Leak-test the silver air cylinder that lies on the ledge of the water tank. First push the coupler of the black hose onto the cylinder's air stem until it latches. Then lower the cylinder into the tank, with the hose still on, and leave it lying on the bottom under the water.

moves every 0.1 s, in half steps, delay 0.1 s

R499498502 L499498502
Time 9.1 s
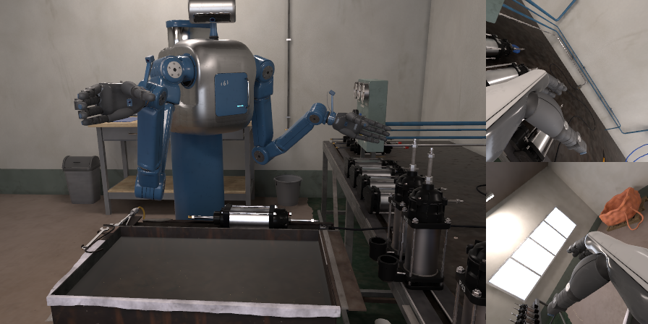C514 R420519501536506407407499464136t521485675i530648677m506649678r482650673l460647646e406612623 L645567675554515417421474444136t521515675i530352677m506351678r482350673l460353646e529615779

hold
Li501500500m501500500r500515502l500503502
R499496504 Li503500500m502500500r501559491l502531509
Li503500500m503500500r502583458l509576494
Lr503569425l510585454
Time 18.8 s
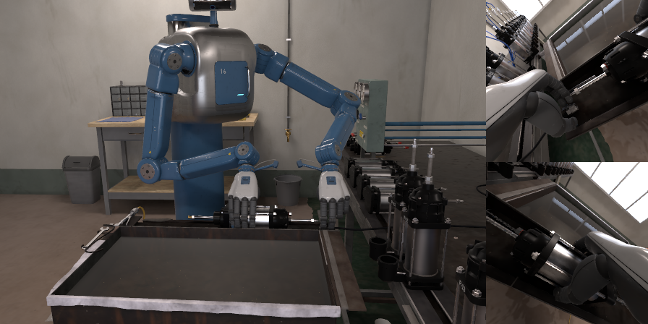C514 R506644597503600496486496401082t521517676i530620678m506619678r482621673l461624655e401606663 L572645592500600500509500600040t522464677i534403678m509403678r486443594l469445585e621547718

Rt500495500
Rt500494500
R498498501500500500500
Rt500493500
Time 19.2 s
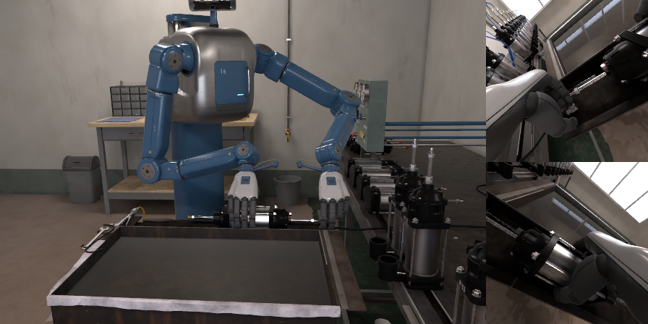C514 R506644597503600496485496401082t521516676i530620678m506620678r482621673l461624655e401606663 L572645592500600500509500600040t522464677i534403678m509403678r486443594l469445585e621547718

Rt500492500l499499501
Rm499502500l499500500
Rt500491500
Rt500499500i500498500m500498500r500498500 Lt500497500i500502500m500503500
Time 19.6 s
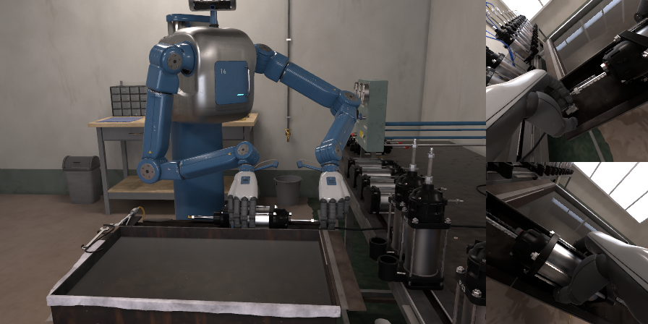C514 R506644597503600496486496401083t522516677i530620678m505619678r482621673l460623655e401606663 L572645592500600500509500600040t522464677i534403678m509403678r486443594l469445585e621547718

Rt500504500i500495500m500495500r500495500l501501500 Lt500495500i500505500m500505500
Lt500495500m500506500
Rt500504500i500495500m500495500r500495500 Lt500495500i500505500m500505500
Rt500504500i500495500m500495500r500495500 Lt500496500i500505500m500505500
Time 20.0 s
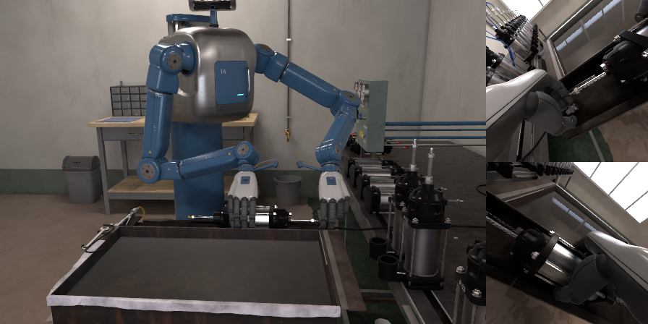C514 R506644597503600496486496401075t522519677i530615678m506614678r483616673l461625655e401606663 L572645592500600500509500600029t522459677i534408678m509409678r486443594l469445585e621547718

Rt500499500i500495500m500495500r500495500 Lt500496500i500505500m500506500
Ri500495500m500495500r500495500 Lt499496500i500505500m500506500
Ri500495500m500495500r500495500 Lt499496500i500505500m500506500
Ri500495500m500499500r500495500 Lt500496500i500505500m500506500
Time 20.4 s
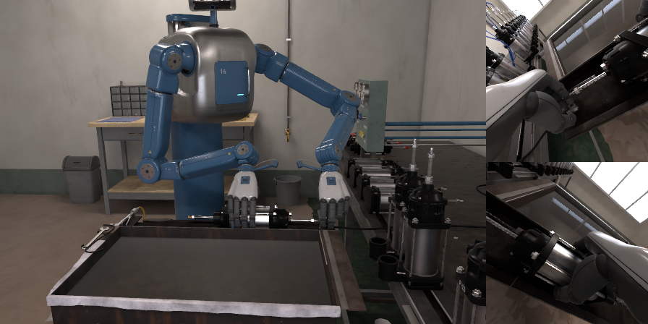C514 R506644597503600496486496401069t522518677i530608678m506608678r483610673l461625655e401606663 L572645592500600500509500600018t521454677i534414678m509416678r486443594l469445585e621547718

Rt500502500i500499500r499500500 Lt500499500i500501500m500502500
Rt500514499i500494499m500497499r500498500l500499500 Lt501487496i499505498m500505497r500499498l501500498
Rt501525497i500488498m500493499r500497499l500498500 Lt502476492i498510496m500510494r500500496l501499496
Rt502530495i500484497m500491498r500495499l500498501 L500496500t503470489i497513495m499514493r500500496
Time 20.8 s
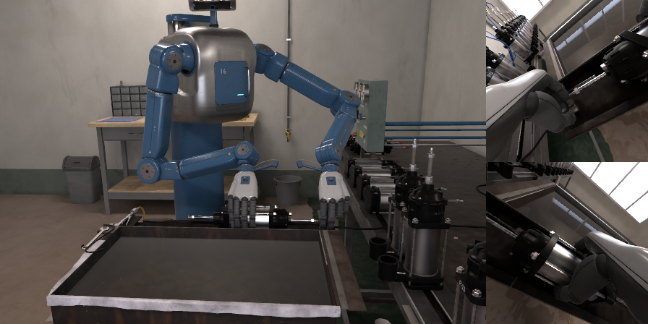C514 R506644597503600496486496401064t522523676i530607678m506608678r482609673l461624655e401606663 L572645592500600500509500600013t521452676i534417678m509418678r486443592l470444583e621547718

Rt502526496m500491498r500494499l500497501 L501482498500502500500r500500496l501499496
R499500502t502528495i499481497m500487498 L502470494501506498500i498514496m499514494r500500496l501499497
Rl500499500 L502462486499508498500i498514495r500499496l501499497
L502462480499508498500r500499496l500499497
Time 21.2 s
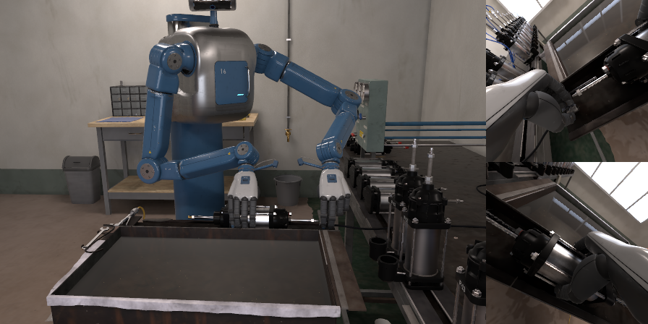C514 R506644597503600496486497401062t522523676i529605678m505607678r482608673l461622656e401606663 L573641591501600500512500599011t521451676i534417678m508419677r486443587l470443578e622544717

Rt502529495i500483497m501488497 L499468475501506498500
L496476476501504498500t504471489r500499496l500499497
L494486486
Lr499499497l500499497
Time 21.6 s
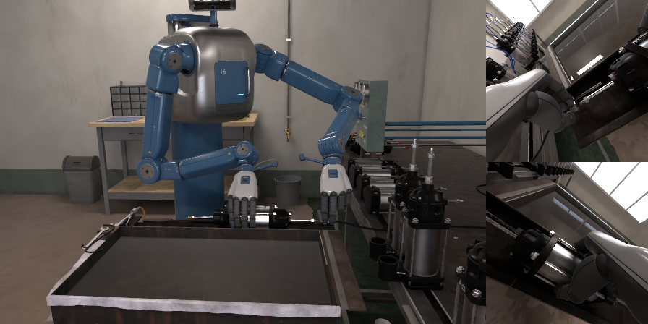C514 R506644597503600496486497401062t522523676i530605678m506607678r482608673l461622655e401606663 L573636586502600500515500599011t521451676i533418678m509419677r486441582l470442574e622542713

L495498503
Lr499498498
hold
hold
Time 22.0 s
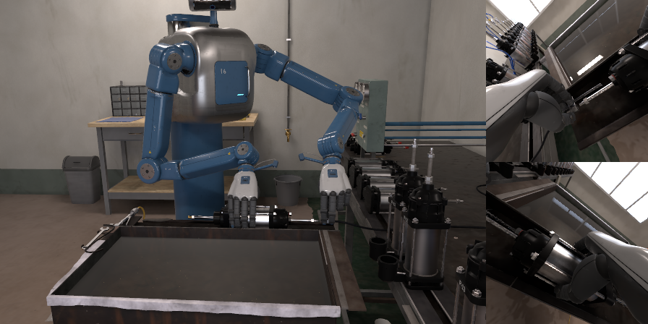C514 R506644597503600496486497401062t522523676i530605678m506607678r482608673l461622655e401606663 L572636587502600500515500599011t521451676i533418678m509419677r485440580l469441573e622542713

L496496501
L495496503500496500500
L493496504499490502500
L494498507499488502500
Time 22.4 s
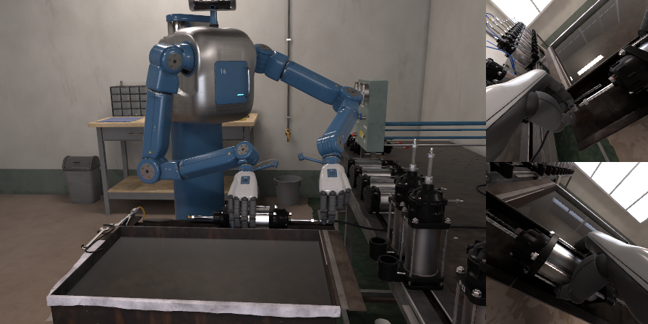C514 R506644597503600496486497401062t522523676i530605678m506607678r482608673l461622655e401606663 L572636587501600500512500599011t521451676i533418678m509419677r485440580l469441573e622543713

L492498506500490500500
L491496504500494500500
L486498504
L487498502
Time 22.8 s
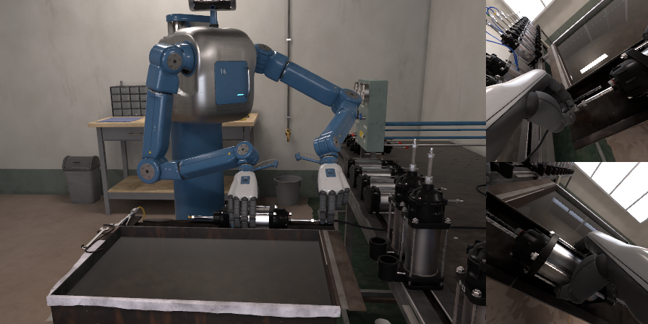C514 R506644597503600496486497401062t522523676i530605678m506607678r482608673l461622655e401606663 L570636588501600500507500600011t521451676i533418678m509419677r485440580l469441573e621545714

L485498502
L480498503
L478498504
L474498505
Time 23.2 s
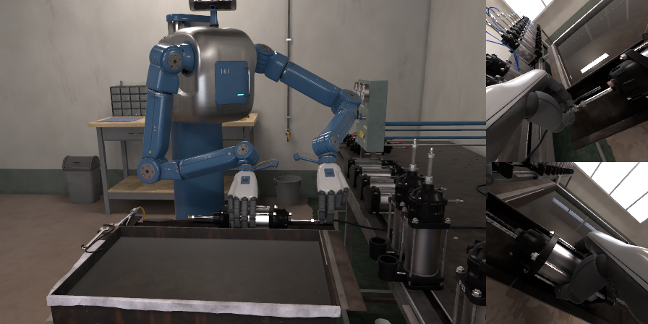C514 R506644597502600496486497401062t521523676i530605678m506607678r482608673l461622655e401606663 L570636588501600500507500600011t519451676i533418677m508419677r485440580l469441573e621545714

R500498500500500500500 L500498500
hold
L502498501500500500500
L498498501
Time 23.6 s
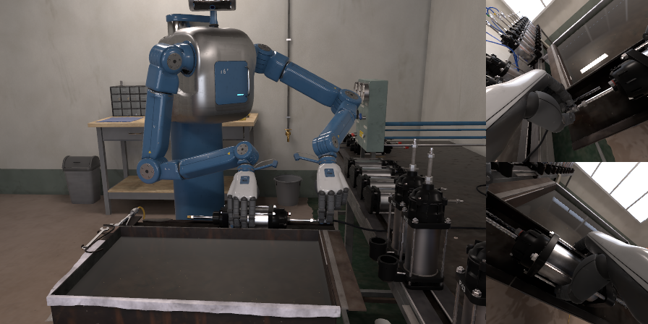C514 R505644597502600497486497401062t521523676i530605678m506607678r482608673l461622655e401606663 L569636588501600500507500600011t520451676i533418677m509419678r485440580l469441573e621545714

R500498500 Lt503472490r500499499
hold
L504498501
L510498501
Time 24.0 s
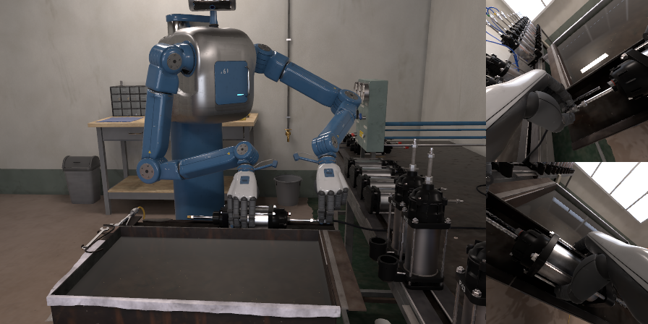C514 R505644597502600497486497401062t521523676i530605678m506607678r482608673l461622655e401606663 L570636588501600500507500600011t520451676i533418677m509419678r486439580l469441572e621545714

R502498501 L515496500
L515496498
L511496499
L504498501
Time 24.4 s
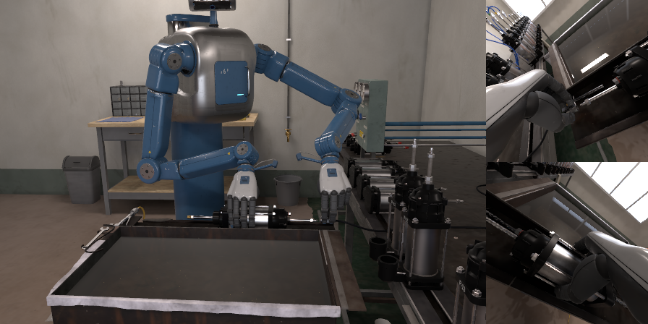C514 R505644597502600497486497401062t521523676i530605678m506607678r482608673l461622655e401606663 L573636587501600500507500600011t520451676i533418677m509419678r486439579l469441572e621544714

hold
hold
L498498501
L494498500499500502500
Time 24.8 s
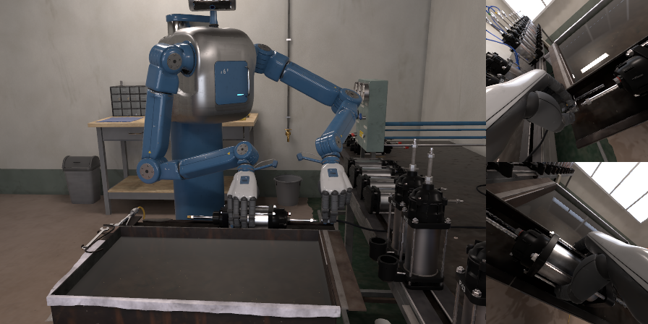C514 R505644597502600497486497401062t521523676i530605678m506607678r482608673l461622655e401606663 L573636587501600500507500600011t520451676i533418677m509419678r486439579l469441572e622545715

L491498502
L489498501
L489498501
L487498501
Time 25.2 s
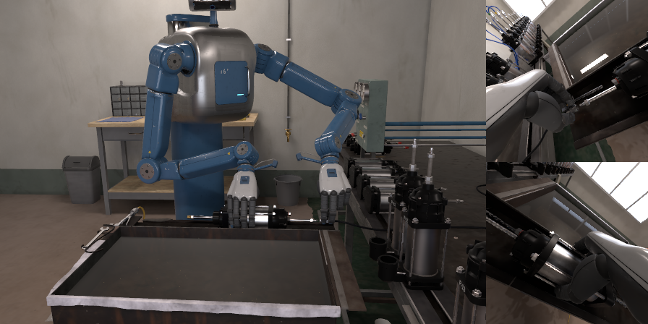C514 R505644597502600497486497401062t521523676i530605678m506607678r482608673l461622655e401606663 L571636587500600500507500600011t520451676i533418677m509419678r486439579l469441572e621545714

L487498502
L487498502
L487498502
L487498502
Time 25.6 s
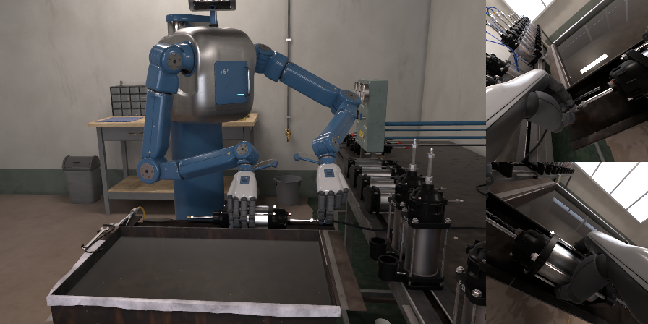C514 R505644597502600497486497401062t521523676i530605678m506607678r482608673l461622655e401606663 L569636587500600500507500600011t520451676i533418677m509419678r486439579l469441572e620546714

Rm499489497r501495499 L487498502
L487496502
L487496502502500501500
L486498504
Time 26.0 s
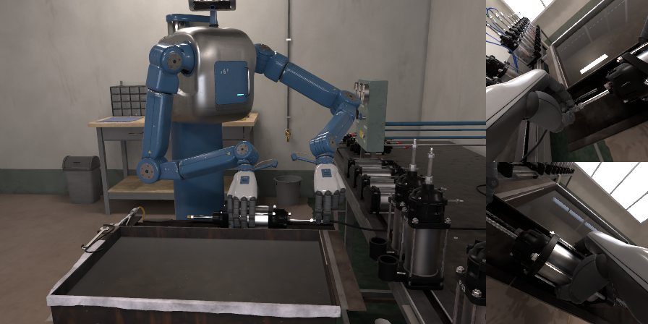C514 R505644597502600497486497401062t521523676i529605678m505607678r482608673l461622655e401606663 L566636588500600500507500600011t520451676i533418677m509419678r486439579l469441572e620547714

L487498502
L482500505
L479498507
L476498506
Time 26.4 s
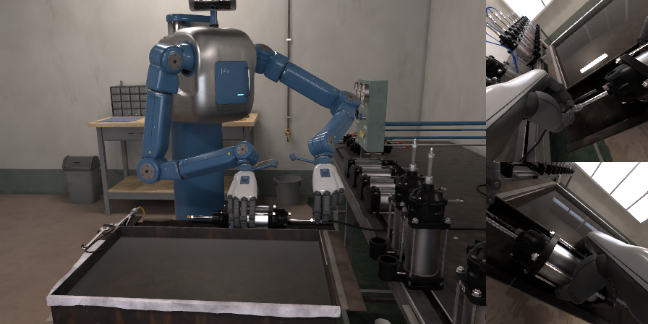C514 R505644597502600497486497401062t520523676i529605678m505607678r482608673l461622655e401606663 L566636588501600500506500600011t519450676i533418677m508419678r486439579l469441572e620547714

R498498501500500500500 L499498502
Rt505529495
R502498501 L502498501500500500500
hold
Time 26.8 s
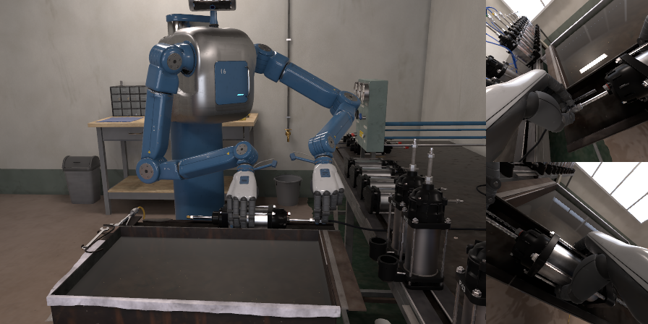C514 R505644597502600497487497401062t521523676i530605678m505607678r482608673l461622655e400606663 L566636588500600501507499600011t520450676i533418677m509419678r486439579l469441572e620547714

R500498500
L498498501
L501498502499502502500
L510498501t502472490i498512496
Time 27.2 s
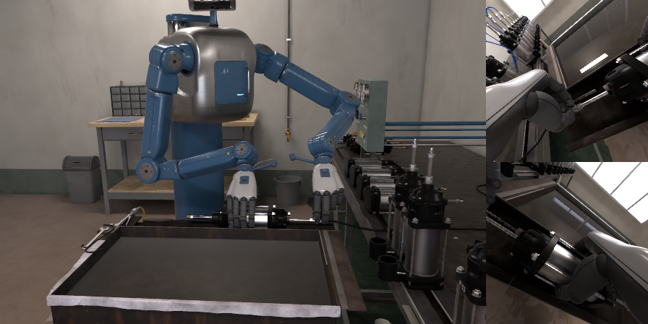C514 R505644597502600497487497401062t521523676i529605678m505607678r482608673l461622655e400606663 L566636588500600500507500600011t520450676i533418677m509419678r486439579l469441572e620547714

L516498501
L519498499
L518498501
L516498501
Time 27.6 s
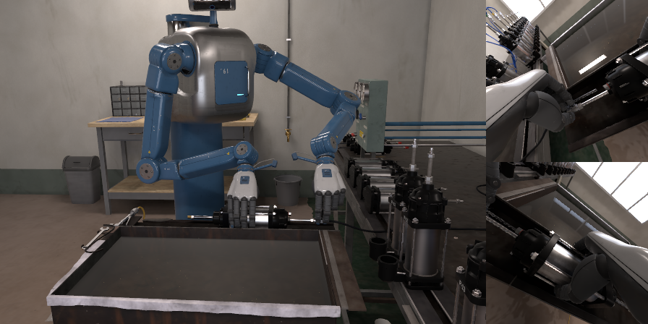C514 R505644597503600497487498401062t523522677i530605678m505606678r483607673l461622655e401606663 L567636588499600500508500600010t521449676i534417678m509419678r486439579l469441572e620547714

hold
R496498501
hold
hold
